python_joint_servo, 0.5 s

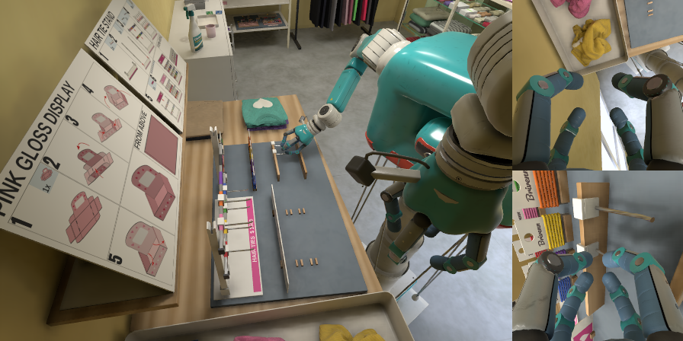R joints -55 49 -10 130 -30 -44 -48, 172 -487 71, 64 -37 -67, -6 85 -53, 19, tips 0 -16 123, 16 0 123, 0 16 124, -16 0 123. L joints 114 41 -75 62 -67 109 -40, 502 141 552, 0 0 -100, 0 -100 0, 42, tips 0 28 123, 28 0 123, 0 -28 123, -28 0 123. Torso joints 566. Base. Camera 750 185 861, -37 -58 -72, -82 57 -3
right.servo_j([-0.952, 0.851, -0.171, 2.266, -0.525, -0.769, -0.831])
right.gripper.move(0.019)
right.move_thumb(0.000, -0.016, 0.123)
right.move_index(0.016, 0.000, 0.123)
right.move_middle(0.000, 0.016, 0.124)
right.move_ring(-0.016, 0.000, 0.123)
left.servo_j([1.992, 0.709, -1.307, 1.084, -1.175, 1.900, -0.699])
left.gripper.move(0.042)
left.move_thumb(0.000, 0.028, 0.123)
left.move_index(0.028, 0.000, 0.123)
left.move_middle(0.000, -0.028, 0.123)
left.move_ring(-0.028, 0.000, 0.123)
torso.move(0.566)
base.move(0.000, 0.000, 0.000)

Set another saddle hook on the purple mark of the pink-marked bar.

right.servo_j([-0.909, 0.840, -0.188, 2.219, -0.524, -0.758, -0.833])
right.move_middle(0.000, 0.017, 0.123)
left.servo_j([1.992, 0.708, -1.308, 1.081, -1.175, 1.900, -0.699])
left.move_index(0.029, 0.000, 0.123)
left.move_middle(0.000, -0.029, 0.123)
left.move_ring(-0.029, 0.000, 0.123)
